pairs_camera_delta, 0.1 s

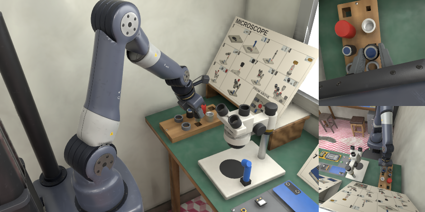R 151 26 1130, 41 57 71, 58 44 -69, 30. Base. Camera 766, -6 -82 -57

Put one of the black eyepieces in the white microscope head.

position x=-10 y=-16 z=-42 rotation rx=+1.9 ry=+4.0 rz=+1.7 grip=-30 | base forward=+0 left=+0 turn_left=+0.0
